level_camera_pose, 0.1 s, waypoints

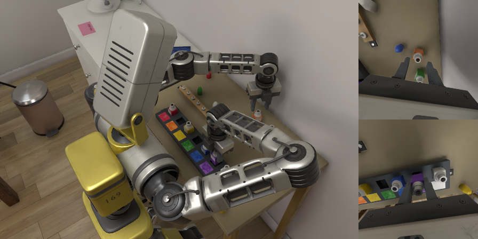R 75 893 588, 0 100 0, 54 0 -84, 29. L 256 874 788, 0 100 0, 99 0 13, 44. Base. Camera 962, -5 76 65, 100 6 0
R519723397500600500554500416029 L564718447500600500599500513044 B500500500

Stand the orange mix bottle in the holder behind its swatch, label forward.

R519725397500600500554500416024 L564724447500600500599500512044
